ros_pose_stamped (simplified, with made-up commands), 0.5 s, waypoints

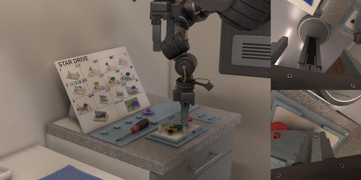R 312 -220 68, 0 0 -100, -42 91 0, 18. L 315 38 394, 0 0 -100, 0 -100 0, 110. Camera -27 1119 593, 35 -89 -29, -93 -37 0
right_pose: {position: {x: 0.3121, y: -0.2204, z: 0.0683}, orientation: {x: 0.216, y: -0.976, z: 0.001, w: 0.001}}
right_gripper: {position: 0.0176}
left_pose: {position: {x: 0.3149, y: 0.0383, z: 0.3936}, orientation: {x: 1.000, y: 0.001, z: 0.000, w: 0.000}}
left_gripper: {position: 0.1100}

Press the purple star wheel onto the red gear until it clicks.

right_pose: {position: {x: 0.3123, y: -0.2206, z: 0.0771}, orientation: {x: 0.230, y: -0.973, z: 0.001, w: 0.001}}
right_gripper: {position: 0.0284}
left_pose: {position: {x: 0.3148, y: 0.0384, z: 0.3937}, orientation: {x: 1.000, y: 0.001, z: 0.000, w: 0.000}}
